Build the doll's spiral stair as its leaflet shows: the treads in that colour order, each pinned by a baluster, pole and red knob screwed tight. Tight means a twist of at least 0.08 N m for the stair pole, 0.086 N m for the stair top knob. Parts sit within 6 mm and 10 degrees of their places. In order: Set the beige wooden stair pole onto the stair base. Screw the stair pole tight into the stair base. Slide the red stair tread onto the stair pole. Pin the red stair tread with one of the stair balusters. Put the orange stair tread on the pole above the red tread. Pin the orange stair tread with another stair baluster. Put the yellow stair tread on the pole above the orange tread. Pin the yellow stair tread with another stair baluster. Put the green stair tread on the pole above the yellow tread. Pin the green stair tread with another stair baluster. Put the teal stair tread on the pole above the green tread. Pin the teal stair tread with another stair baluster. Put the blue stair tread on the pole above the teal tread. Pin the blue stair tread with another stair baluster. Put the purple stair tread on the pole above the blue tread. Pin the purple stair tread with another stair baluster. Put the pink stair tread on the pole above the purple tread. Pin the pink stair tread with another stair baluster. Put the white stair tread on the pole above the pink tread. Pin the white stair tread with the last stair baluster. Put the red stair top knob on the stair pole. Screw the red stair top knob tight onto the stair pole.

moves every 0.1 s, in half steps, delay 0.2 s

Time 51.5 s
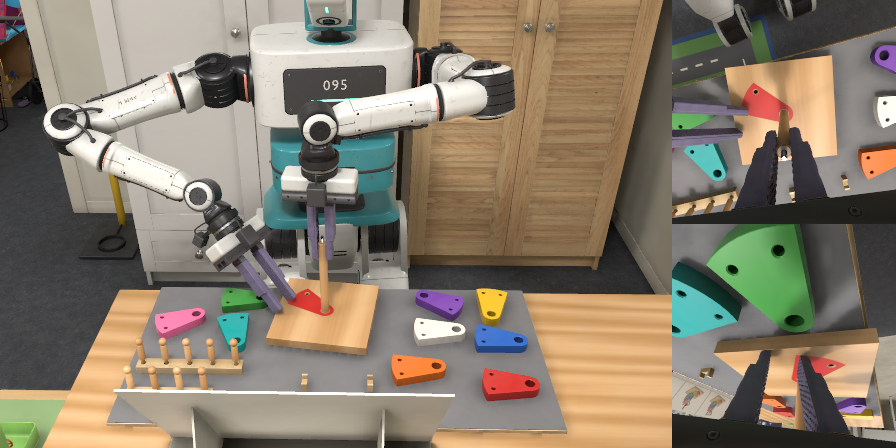C532 R469709516559571461555500584032e362636563 L488679514501600500599499484014e560605531

L498500499500568500500
L498500499500554500500
L498500499500536500500
L498500499500518500500
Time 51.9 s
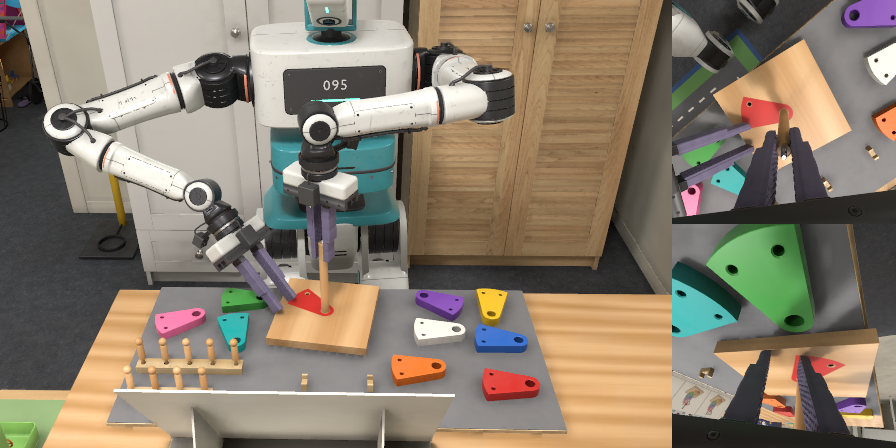C532 R469709516559570461555500584032e361636563 L488679513501600500582499443015e560607530

hold
hold
R502482494501498503500
R502460488502496505500
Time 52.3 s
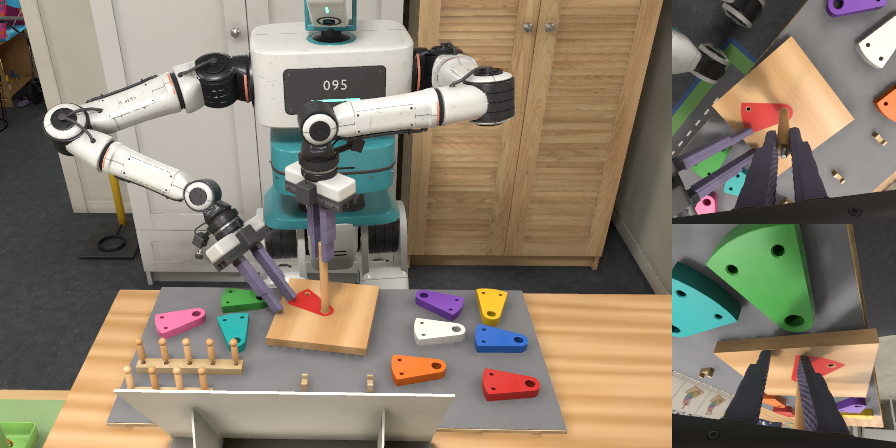C532 R469709516559570461555500584032e361636563 L488679513501600500576499435014e560608530

R493456472507490511500
R481464459510484519500
R473466452513478522500
R458472442515470533500
